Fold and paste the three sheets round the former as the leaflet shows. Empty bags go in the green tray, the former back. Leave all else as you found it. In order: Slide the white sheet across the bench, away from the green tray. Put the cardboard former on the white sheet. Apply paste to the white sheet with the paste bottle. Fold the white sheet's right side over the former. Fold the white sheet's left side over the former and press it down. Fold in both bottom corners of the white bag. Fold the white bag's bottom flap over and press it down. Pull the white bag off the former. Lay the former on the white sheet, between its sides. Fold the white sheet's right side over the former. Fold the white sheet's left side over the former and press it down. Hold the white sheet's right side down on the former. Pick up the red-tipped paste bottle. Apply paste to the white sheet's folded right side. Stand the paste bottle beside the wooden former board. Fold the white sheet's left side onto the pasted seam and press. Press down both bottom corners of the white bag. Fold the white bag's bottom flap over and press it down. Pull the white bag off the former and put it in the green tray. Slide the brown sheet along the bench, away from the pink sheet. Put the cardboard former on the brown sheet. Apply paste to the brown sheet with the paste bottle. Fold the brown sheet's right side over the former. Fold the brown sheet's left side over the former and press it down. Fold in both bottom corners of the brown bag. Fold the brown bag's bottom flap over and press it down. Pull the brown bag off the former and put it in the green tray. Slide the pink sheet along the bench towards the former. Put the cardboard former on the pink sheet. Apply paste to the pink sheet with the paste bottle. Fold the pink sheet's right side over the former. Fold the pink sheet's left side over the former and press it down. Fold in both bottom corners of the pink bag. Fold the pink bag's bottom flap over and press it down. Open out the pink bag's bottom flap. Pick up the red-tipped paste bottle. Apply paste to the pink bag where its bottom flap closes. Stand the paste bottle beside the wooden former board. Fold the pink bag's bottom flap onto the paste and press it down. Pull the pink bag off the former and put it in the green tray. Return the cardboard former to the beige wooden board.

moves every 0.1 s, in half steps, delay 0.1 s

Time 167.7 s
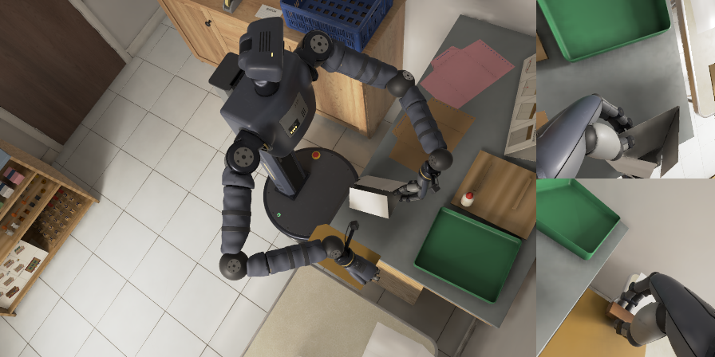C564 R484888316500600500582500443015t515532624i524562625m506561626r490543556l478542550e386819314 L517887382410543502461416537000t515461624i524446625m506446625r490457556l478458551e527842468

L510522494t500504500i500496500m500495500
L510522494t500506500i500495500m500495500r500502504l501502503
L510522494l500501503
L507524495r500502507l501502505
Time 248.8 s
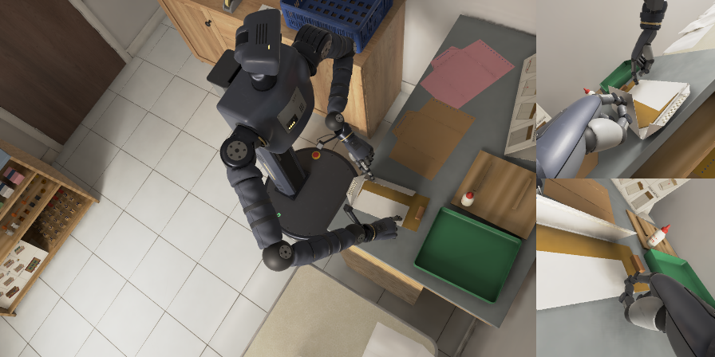C564 R504910357509600504593491535000t533578594i529610621m506540564r490538559l478538555e423813318 L490902414520594474441533574000t533422594i529390621m505459564r490462559l478462555e483865522

L494532454514500512500
L496538471508500506500
L498536486
L500530496
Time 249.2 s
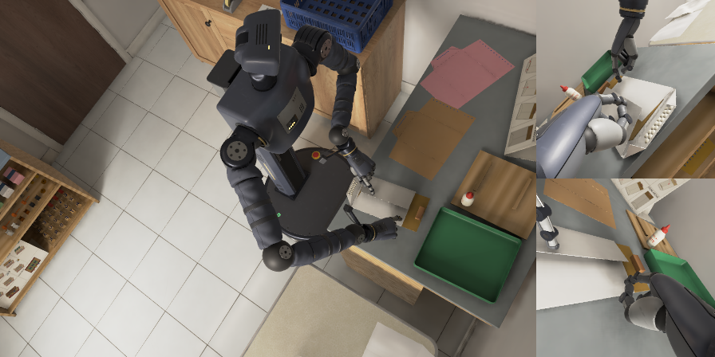C564 R504910357509600504593491535000t533578594i529610621m506540564r490538559l478538555e423813318 L488908406513598483440521577000t533422594i529390621m505459564r490462559l478462555e483868513

L500522500
L501516503
Li500501501
Li499503501
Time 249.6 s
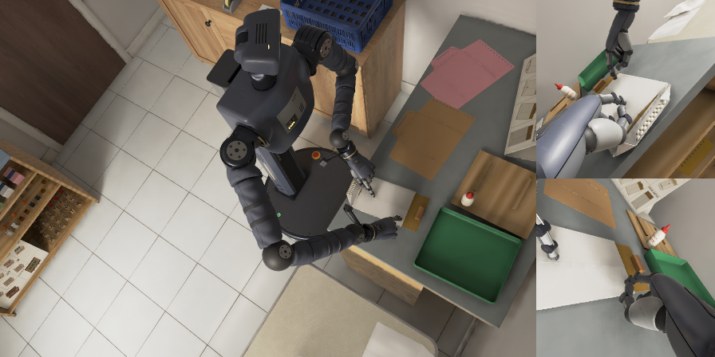C564 R503910357509600503593491534000t533578594i528610621m506540564r490538559l478538555e423813318 L488912406513597481440523577000t533422594i529388620m505459564r490462559l478462555e481868514

Li499504502
hold
R502506501i500494502 Li499505502
R507496504
R508482506 Li500506502
